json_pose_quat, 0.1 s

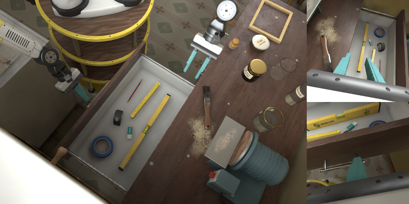R 501 -173 145, 44 37 -82, 65 -76 0, 0. L 593 266 361, 39 -44 -81, -75 -66 0, 42. Camera 966 -109 1201, -32 20 -93, 30 95 11
{"right": {"position": [0.501, -0.173, 0.145], "rotation": [0.103, -0.896, -0.328, -0.282], "gripper": 0.000}, "left": {"position": [0.593, 0.266, 0.361], "rotation": [0.128, 0.867, -0.390, 0.284], "gripper": 0.042}}

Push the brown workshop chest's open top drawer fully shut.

{"right": {"position": [0.504, -0.170, 0.145]}}
